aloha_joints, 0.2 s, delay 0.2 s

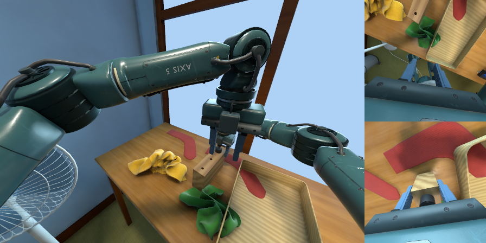R joints 88 31 -98 55 -87 81 73, 607 -267 100, 1 -1 -100, -74 -67 0, 60. L joints 113 -9 -79 77 -68 101 -120, 338 -135 345, -1 -1 -100, -51 -86 1, 44. Torso joints 388. Base. Camera 121 -10 545, 88 -9 -46, -11 -99 0
[1.981, -0.162, -1.376, 1.349, -1.187, 1.763, -2.092, 0.40, 1.534, 0.534, -1.707, 0.965, -1.522, 1.420, 1.268, 0.54, 0.388, 0.000, 0.000, 0.000]

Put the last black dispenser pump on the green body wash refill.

[1.981, -0.162, -1.376, 1.349, -1.187, 1.763, -2.092, 0.40, 1.553, 0.627, -1.728, 1.243, -1.542, 1.404, 1.451, 0.45, 0.388, 0.000, 0.000, 0.000]
